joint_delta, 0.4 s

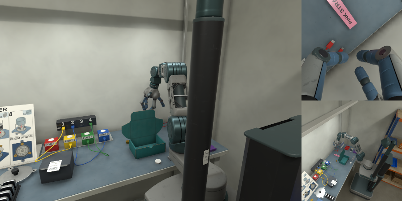R joints 7 12 29 74 -26 62 2, 715 -101 164, 26 13 -96, 96 4 26, 25, tips 0 -22 157, 26 0 158, 0 22 158, -123 0 138. Torso joints 569. Base. Camera -309 400 543, 86 -44 -27, -45 -89 0

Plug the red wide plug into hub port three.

R547477670350490583453499t500500500i500500500m500500500r498500498 B500500500
